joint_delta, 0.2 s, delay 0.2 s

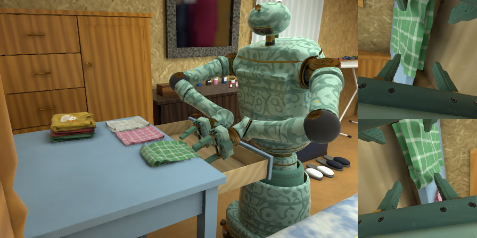R joints 95 9 -117 112 39 -115 66, 554 12 811, 94 11 -33, 33 -1 94, 68. L joints 84 36 -109 124 17 -101 46, 558 106 808, 94 -11 -33, -34 1 -94, 68. Torso joints 193. Base. Camera 1046 801 1204, -48 -82 -30, -86 51 -1

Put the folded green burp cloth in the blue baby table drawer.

R521495484449466574481500 L530485484443483557501500 B500500500
